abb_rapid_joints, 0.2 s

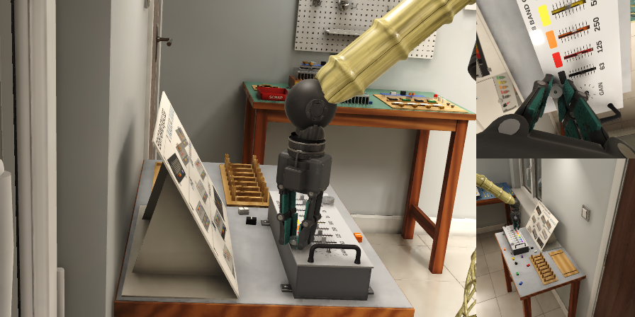R joints 124 -13 -34 97 51 -46 127, 765 -391 80, 0 0 -100, -4 100 0, 21. Torso joints 602. Camera 1751 52 517, -83 -48 -28, -52 85 7
MoveAbsJ [124.0,-12.7,-33.5,97.3,50.8,-46.5,127.0], vmax, fine, tool0;
g_MoveTo 21.3;
Set_torso [602.5];

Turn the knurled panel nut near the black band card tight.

MoveAbsJ [123.9,-12.4,-33.6,97.5,50.9,-46.3,126.9], vmax, fine, tool0;
g_MoveTo 31.6;
